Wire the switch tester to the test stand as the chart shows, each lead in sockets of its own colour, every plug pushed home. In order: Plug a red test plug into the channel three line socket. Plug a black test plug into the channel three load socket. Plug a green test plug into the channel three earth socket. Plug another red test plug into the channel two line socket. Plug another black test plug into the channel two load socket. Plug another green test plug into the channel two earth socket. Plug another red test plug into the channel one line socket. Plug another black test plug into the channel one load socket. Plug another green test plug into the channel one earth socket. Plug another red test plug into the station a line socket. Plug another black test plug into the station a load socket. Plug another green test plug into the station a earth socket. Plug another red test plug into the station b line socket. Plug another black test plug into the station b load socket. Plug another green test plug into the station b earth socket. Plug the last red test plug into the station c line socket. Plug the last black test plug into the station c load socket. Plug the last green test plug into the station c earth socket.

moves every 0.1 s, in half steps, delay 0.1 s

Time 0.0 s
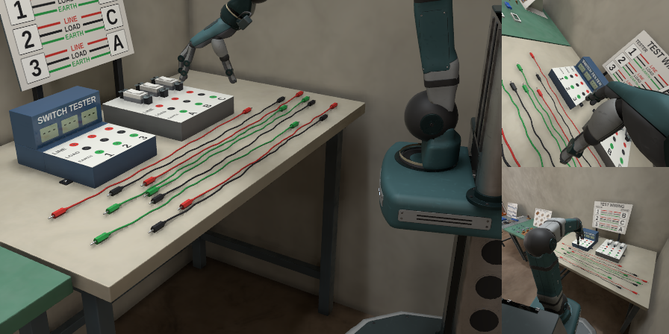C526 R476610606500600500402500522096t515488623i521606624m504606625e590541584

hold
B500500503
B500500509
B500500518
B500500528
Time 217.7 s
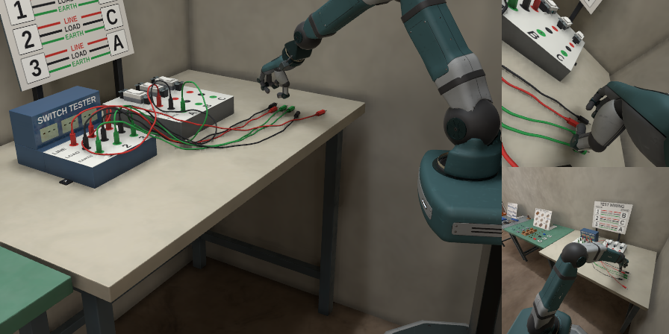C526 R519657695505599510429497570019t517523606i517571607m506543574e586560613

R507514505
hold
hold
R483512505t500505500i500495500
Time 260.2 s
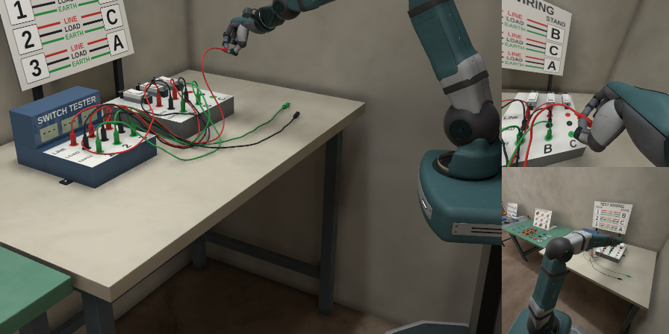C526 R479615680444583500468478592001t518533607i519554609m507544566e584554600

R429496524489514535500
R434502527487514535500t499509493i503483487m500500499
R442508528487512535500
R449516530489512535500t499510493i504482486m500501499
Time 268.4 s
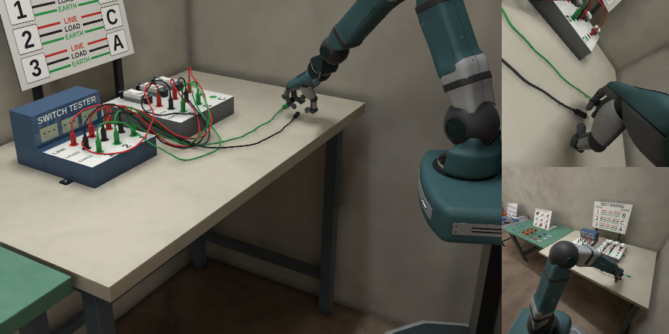C526 R536660682511598515425498566019t517523606i517570608m507543575e594551604

R486516513
R478530523i500495500
R483534518i500495500
R495530505502498500500t500501500i500495500
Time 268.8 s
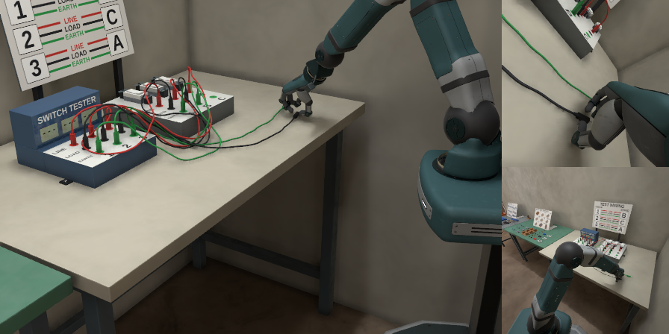C526 R533666685511598514425499566011t517528606i517565608m507543575e591555608

R500516498t501502500i501495500
R502508498500500500500t500503500i500495500
Rt500504501i500496501
Ri500496501
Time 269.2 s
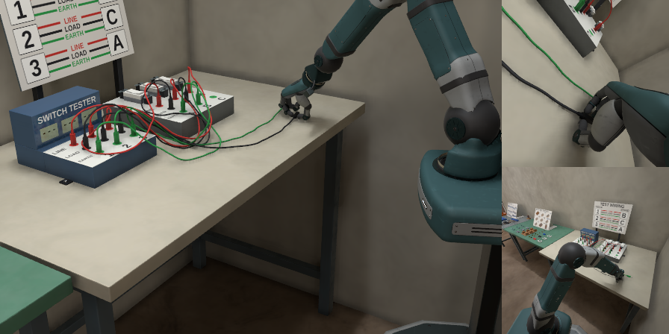C526 R533667686510598516424497565006t517531606i518559607m507543575e590555609

Rt501499500i500501500
Rt501503498i501497498m500500499
Rt501508496i501493496m500500497
Rt502512495i502489495
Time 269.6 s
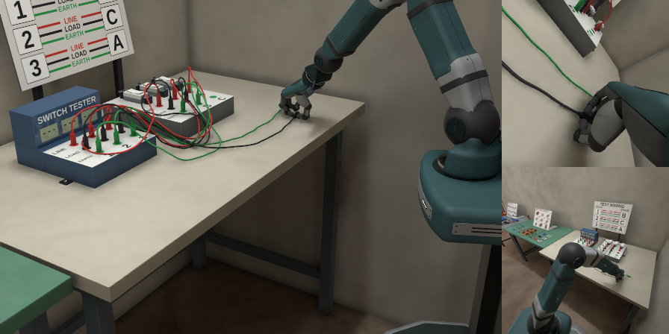C526 R533667686510598515424497565003t518533605i519558606m507543573e590556609

Rt501510496m500500497
Rt501510496i502488495m500500497
R502506498t501510496m500500497
R499502496t501513494i503486493m500500497
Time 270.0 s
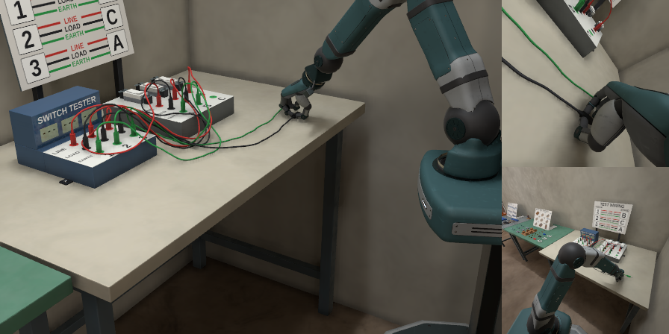C526 R533667686510598516424497565001t518534605i518557607m507544570e590555609

R489476488498498502500t501515493i503484491m500500497
R475444478499498504500t501515492m500500497
R460422475500500510500t501512494i503486492m500500497
R446418476499504515500t500508496i501490494m500500497
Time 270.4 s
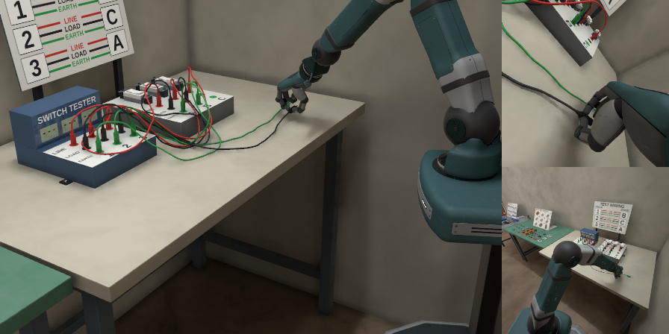C526 R528657682506599515424494565000t518535606i519556608m507544566e592552603

R433424481496508519500t500507497i501492495m500500497
R426432486495512525500m500501498
R423440493494516530500i502491494
R424446497492516530500t501510495i502489493m500501499
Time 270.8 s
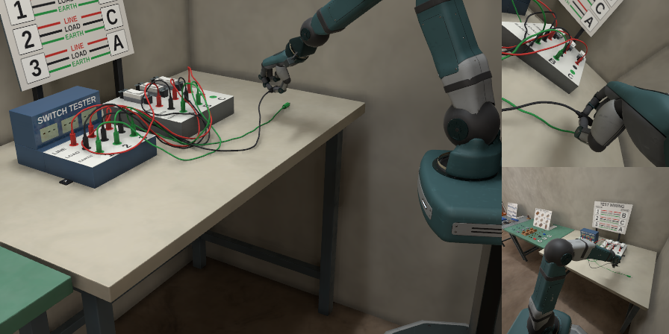C526 R512641679489599512432484572001t518534606i518556608m507544563e592550599

R426456498492516530500t501511495i503487492
R431464501492516532500t501513493i503486490
R435470503490516533500t502515492i504485489
R438474504490516531500t502516491i504483488
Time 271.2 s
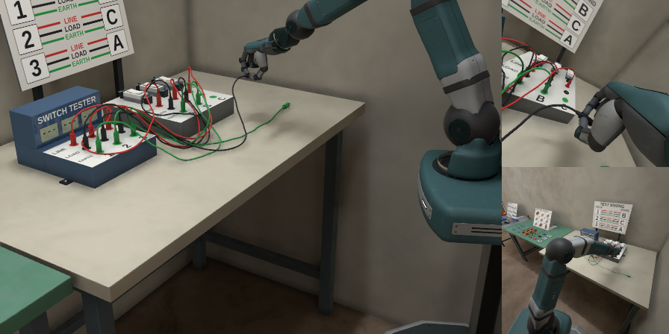C526 R496632679468594508447475581001t518535606i519556608m507545562e588552599

R442480507490516531500
R445482509490516533500
R449486510488514531500
R451490512488514531500
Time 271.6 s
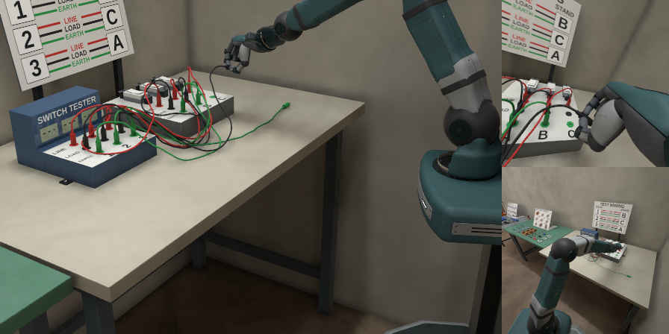C526 R483628681448585505463472589001t518534606i518556608m507545562e583555602

R456494513488514531500
R458496514488514531500
R460498516488512531500t501515493i504485489
R463502518486512531500t501515492i504484488
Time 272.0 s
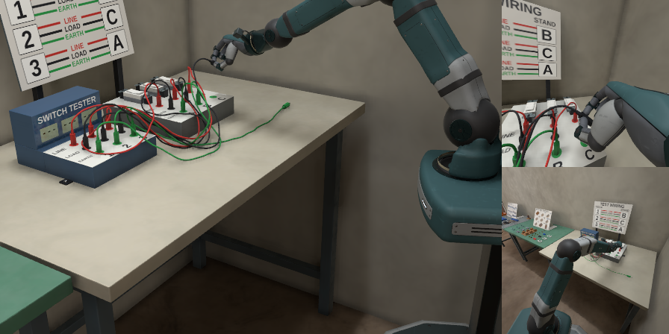C526 R472626684430571503478474594001t518534606i518556608m507545562e578560605

R465506519486512531500t501516491i504483487
R469508520486512533500
R472512522486512531500
R474516523486510531500t501514493i504484489
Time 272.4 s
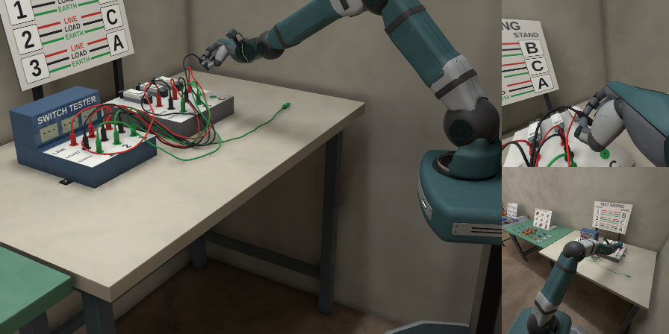C526 R464627689415553503492482598001t518535606i519556608m507545562e572566609

R478520525486510531500t501515492i504484488
R485526525484510532500t501516491i504483487
R489534529484510532500t500512494i503486490
R494546530486508531500t500508497i502490493m500501499
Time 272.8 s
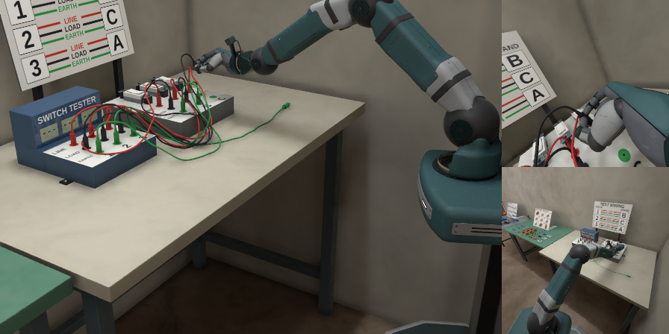C526 R460632694405532504502493600001t518535606i519556608m507545562e567574615

R501554526489508525500t500506498i502491494
R506554519493506516500
R504534509498502509500m500500501
hold
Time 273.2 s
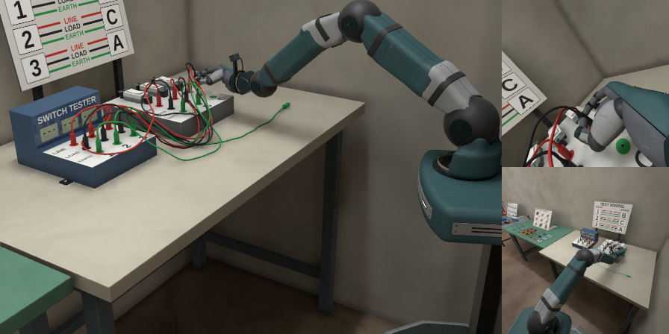C526 R460642698402519507507500600002t518534606i519556608m507546562e563583619

hold
hold
hold
hold
R503506495
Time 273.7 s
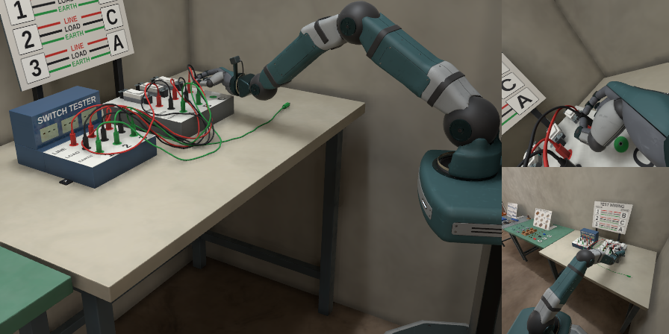C526 R460642698402519507507500600002t518534606i520556608m507546563e563583619

R507510493
R505512495
R504510497
R502510500
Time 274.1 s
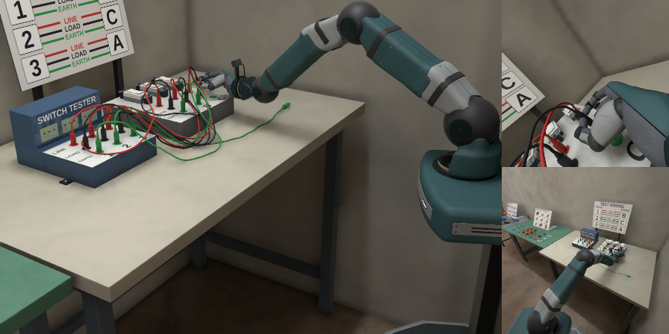C526 R461645697402519507507500600002t518534606i520556608m507546563e563583619

R502508502
R504506501
R507504503500502500500
R509506502t500507497i501490493
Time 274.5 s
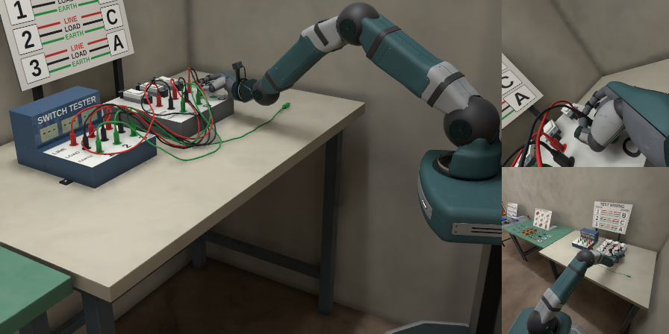C526 R462646698402519507507500600002t518534607i520556608m507546563e563584620

R509508502t500509496i501489492
R507508503t500512494i502487491
Rt500514493i502486490
Rt500516491i499486490
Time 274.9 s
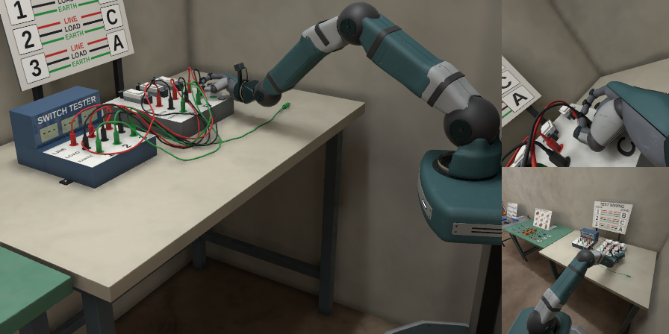C526 R463646698402519508508500600002t518533607i521555607m507546563e563584620

Rt501518490i501484488
hold
R502506500498500498500t502519488
R502508502498500490500t502520488i503483487
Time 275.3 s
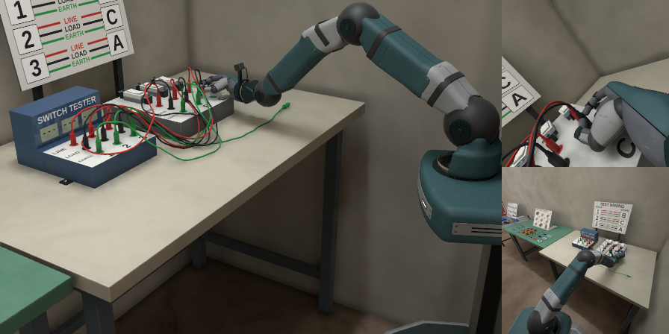C526 R463647698402519508508500600002t518533608i519555608m507546563e563584620

R502512500498498482500
R502516500498498478500
R502522500498498478500
R504526497497498484500
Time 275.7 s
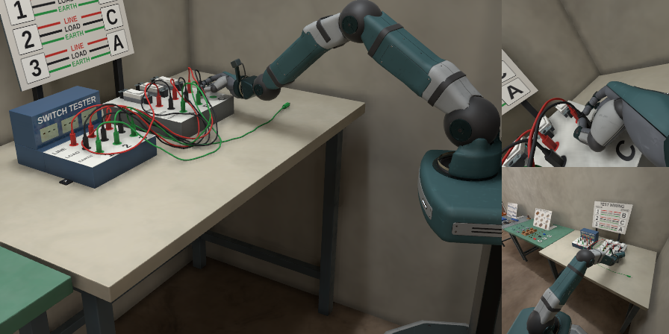C526 R463648698405532506506500600002t520533608i519555607m507546563e564582619

R504528497
R502526498
hold
hold
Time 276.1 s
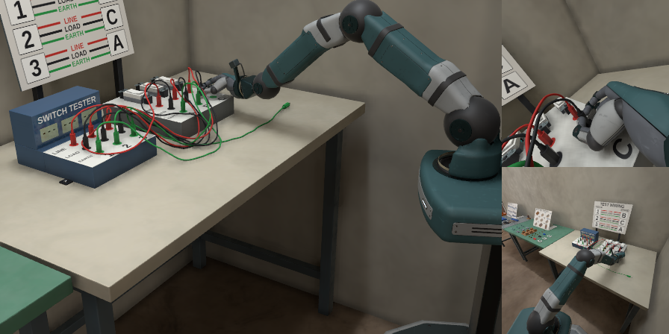C526 R463650698406534506506500600002t521534607i519556608m507546563e564582619

R502508500t499510495i501490494
R500500500t500501500i500499500
R502500500t500498500i500502500
R502500500500500500500t501495501i500504500
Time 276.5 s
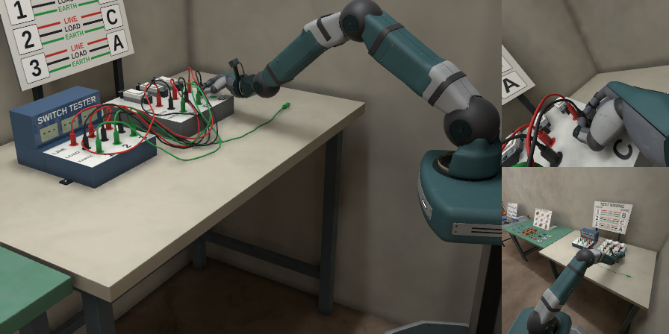C526 R463649698406535505506501600003t520533608i519556608m507546563e564581619

R504498501t498490499i499512499m500499503
R510494500t497489499i498514499m500498507
R524488499500502500500t497494500i499510500m500498507
R538482499502504498500t498499499m500499507
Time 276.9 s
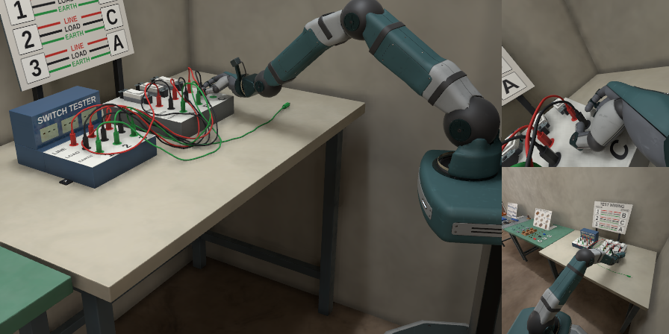C526 R466648698406535506507500600020t518522607i517570607m507544568e566579619

R553468500506502489500m499500505
R564458502510500478500
R564464502513498471500m500500502
R555478501514494467500m500500501
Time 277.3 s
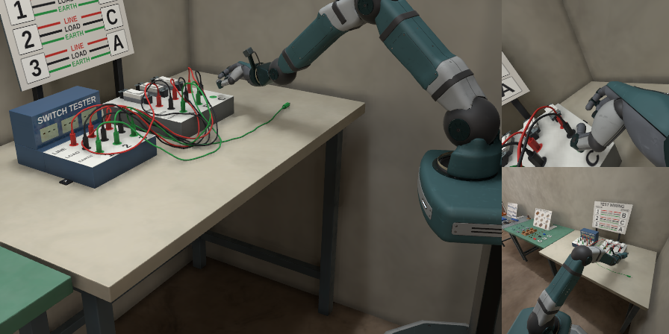C526 R480641699412547509506492600019t517523606i517570608m506543573e574568615

R549486503513492465500i499500500
R548490505513492465500
R546494505513490465500
R544498506511490465500
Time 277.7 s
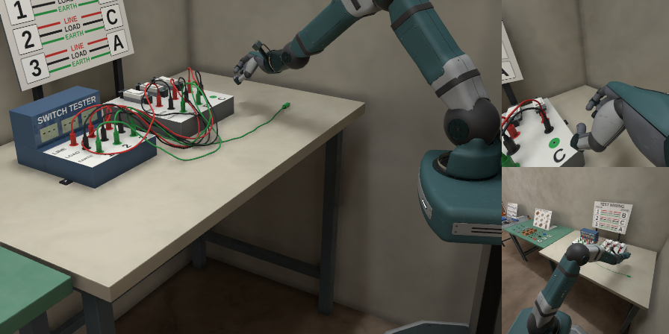C526 R491640699427568510496481598019t517523606i517570608m506543574e581562612

R544500506512490467500
R542500506512488467500
R542502506510486466500
R542504506510486466500
